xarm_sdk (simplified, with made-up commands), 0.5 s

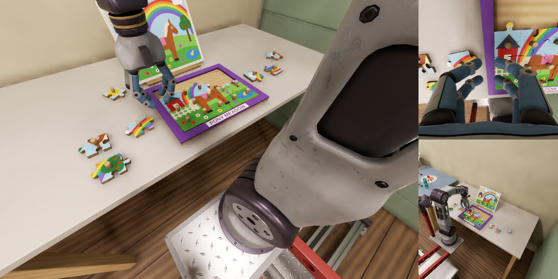R 656 59 76, 0 -2 -100, -6 -100 2, 20, tips 18 -18 147, 18 18 146, -18 18 146, -18 -18 147. Base. Camera 302 146 328, 49 -36 -79, -59 -81 0
arm.set_servo_cartesian([656.2, 59.0, 75.9, 178.7, 0.1, -3.4])
arm.set_gripper_position(137)
arm.move_thumb(18.3, -18.0, 146.6)
arm.move_index(18.4, 18.3, 146.3)
arm.move_middle(-18.4, 18.1, 146.4)
arm.move_ring(-18.4, -18.3, 146.6)
base.move(0.0, 0.0, 0.0)

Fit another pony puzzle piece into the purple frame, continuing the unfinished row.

arm.set_servo_cartesian([645.1, 185.1, 75.3, 179.9, 0.0, -2.5])
arm.move_thumb(18.3, -18.5, 146.6)
arm.move_index(18.4, 18.4, 146.3)
arm.move_middle(-18.4, 18.2, 146.3)
arm.move_ring(-18.4, -18.4, 146.6)
